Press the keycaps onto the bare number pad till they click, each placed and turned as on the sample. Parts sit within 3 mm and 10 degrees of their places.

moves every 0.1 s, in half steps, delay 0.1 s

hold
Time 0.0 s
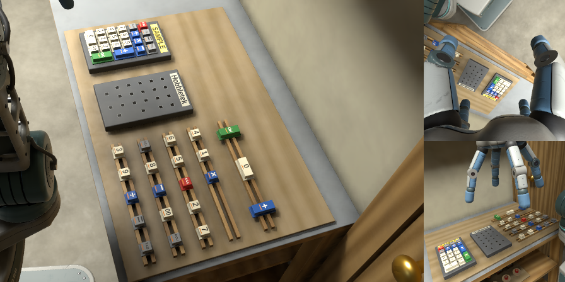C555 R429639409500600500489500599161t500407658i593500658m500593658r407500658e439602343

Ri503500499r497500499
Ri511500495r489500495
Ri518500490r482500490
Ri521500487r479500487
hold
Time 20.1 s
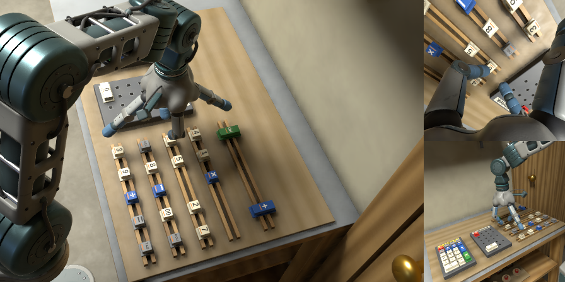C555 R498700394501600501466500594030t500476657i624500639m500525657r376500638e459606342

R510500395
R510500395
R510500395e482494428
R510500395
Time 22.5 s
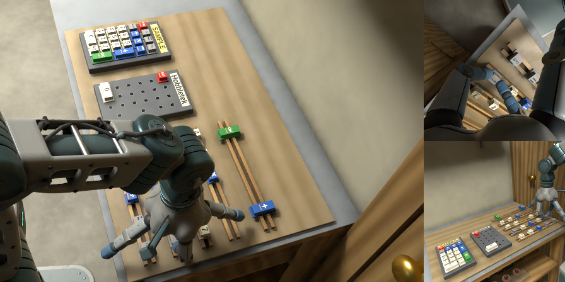C555 R504707338500600500466500594015t500483657i621500641m500517657r378500640e451602309

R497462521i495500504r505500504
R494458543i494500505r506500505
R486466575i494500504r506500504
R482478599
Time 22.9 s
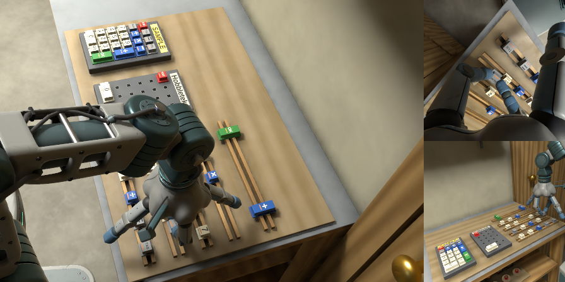C555 R503700345501600500466500594011t500485656i615500646m500515656r385500646e448602308

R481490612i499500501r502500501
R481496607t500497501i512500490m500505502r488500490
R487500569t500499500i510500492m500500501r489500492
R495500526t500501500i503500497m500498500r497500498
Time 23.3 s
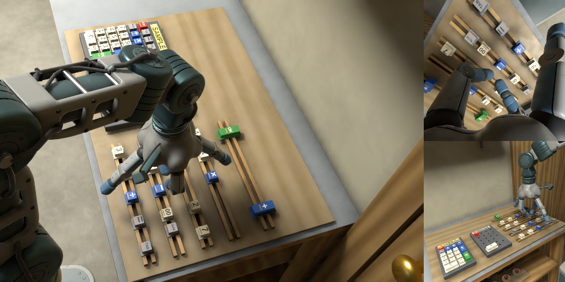C555 R498697366500600500466501594011t500485656i618500644m500514656r383500644e452602318

Ri497500502r506500505
R501500498500500500500i493500505m500498499
R502504490t500499500i497500503m500501500r502500502
R502510475t500494501i503500498m500507501r496500496
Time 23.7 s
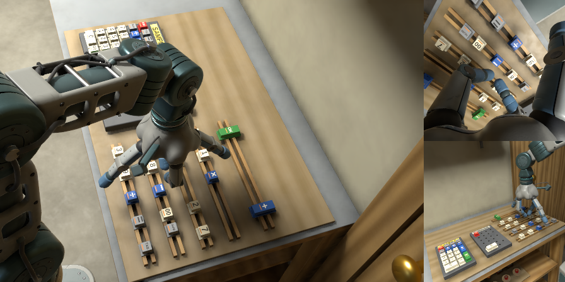C555 R498698368500600499466501594006t500487656i616500645m500512655r385500646e452602320

R507512450t500490501i508500494m500511502r492500493
R512508433t500491501i508500493m500511502
R513504422r495500495
R513502421
